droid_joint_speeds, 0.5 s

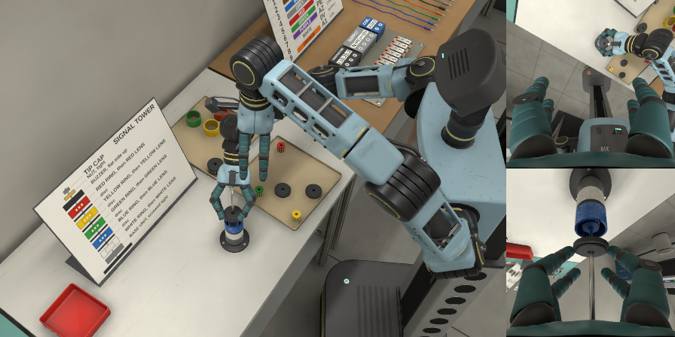R joints 63 21 -62 79 -93 70 48, 533 43 159, 1 64 -76, -100 3 0, 44, tips 18 -30 131, 19 31 131, -19 24 130, -19 -24 130. L joints 151 6 -134 55 -26 106 -57, 469 100 516, 0 0 -100, 0 -100 0, 112, tips 19 66 131, 19 -66 131, -19 -66 131, -19 66 131. Torso joints 709. Base. Camera 421 740 1331, 5 -58 -81, -100 -9 0

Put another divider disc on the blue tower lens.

[-0.03, -0.01, -0.01, -0.03, -0.01, -0.03, -0.04, 0.62, 0.002, -0.009, 0.001, 0.000, 0.016, 0.002, 0.000, 0.000, 0.000, 0.000, 0.000, 0.000, 0.00, 0.00, 0.00, 0.00, 0.00, 0.00, 0.00, 0.00, 0.000, 0.000, 0.000, 0.000, 0.000, 0.000, 0.000, 0.000, 0.000, 0.000, 0.000, 0.000, 0.000, 0.000, 0.000, 0.000]
